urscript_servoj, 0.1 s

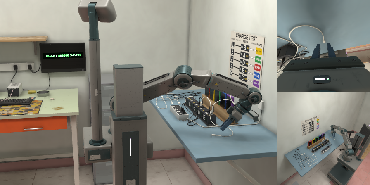R joints 127 58 25 56 -15 107 12, -170 -487 52, 27 54 -80, -89 45 0, 24. Torso joints 410. Base. Camera -1716 242 670, 95 -18 -25, -18 -98 0
servoj([2.2136, 1.0047, 0.4384, 0.9834, -0.2571, 1.8602, 0.2009])
rq_move(200)
set_torso([0.410])
set_base([0.000, 0.000, 0.0000])

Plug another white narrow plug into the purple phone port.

servoj([2.2178, 0.9924, 0.4394, 1.0128, -0.2588, 1.8452, 0.1970])
set_base([0.000, 0.000, -0.0005])
